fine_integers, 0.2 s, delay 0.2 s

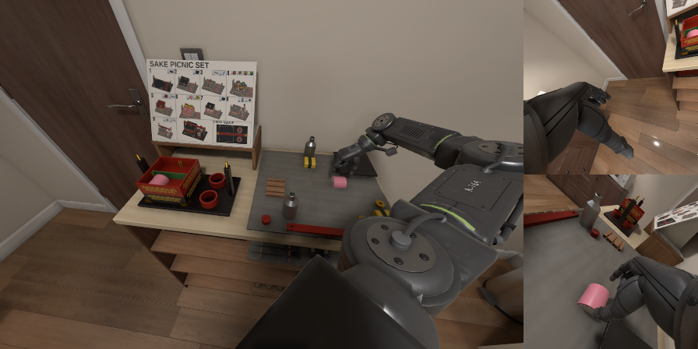R 270 -616 888, -6 6 -100, 71 71 0, 37, tips 13 6 105, 13 73 106, 5 37 62, -8 34 55, -18 33 50. L 428 341 1163, 0 0 -100, -100 0 0, 81, tips 13 10 103, 18 -89 104, 3 -90 105, -11 -90 102, -24 -88 86. Base. Head -42 43. Camera 113 -57 1331, 54 -50 -68, -67 -74 0
27020,-61588,88775,-11683,-28309,-520,3664,1301,580,10475,1291,7347,10568,508,3661,6206,-850,3428,5518,-1774,3321,4976,42827,34074,116283,22217,-22201,-32,8060,1267,1036,10330,1774,-8904,10425,335,-8953,10525,-1055,-9012,10209,-2365,-8788,8574,0,0,0,-7395,7438

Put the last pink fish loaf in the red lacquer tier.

27035,-61811,85962,-11803,-28250,-529,3678,1303,487,10498,1312,7392,10565,509,3651,6185,-856,3433,5483,-1793,3315,4918,42823,34079,116285,22218,-22201,-21,8060,1265,1034,10330,1775,-8904,10425,335,-8953,10525,-1056,-9012,10210,-2366,-8788,8574,4,8,3,-7377,7441
